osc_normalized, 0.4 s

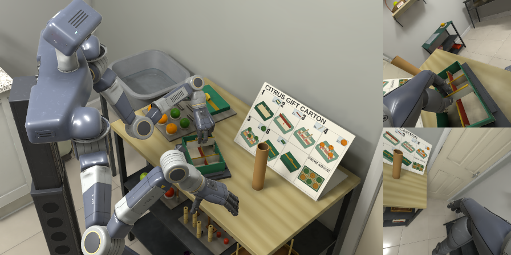R 423 -408 1241, 0 0 -100, 100 0 0, 96, tips 15 -12 123, 21 106 124, 4 106 125, -13 107 122, -28 104 102. L 487 169 990, 1 -6 -100, -19 98 -6, 0, tips 15 -40 124, 24 -53 125, 6 -54 125, -10 -43 56, -22 -41 51. Base. Camera 215 -1300 2335, 12 75 -65, 99 -15 0

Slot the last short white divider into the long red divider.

[0.000, 0.000, 0.000, 0.000, 0.000, 0.000, -1.00, 0.000, 0.000, 0.000, 0.000, 0.000, 0.000, 0.000, 0.000, 0.000, 0.000, 0.000, 0.000, 0.000, 0.000, 0.000, 0.001, 0.003, -0.062, 0.002, 0.004, 0.001, 1.00, 0.000, 0.000, 0.000, 0.000, 0.000, 0.000, 0.000, 0.000, 0.000, 0.000, 0.000, 0.000, 0.000, 0.000, 0.000, 0.000, 0.000, 0.000]
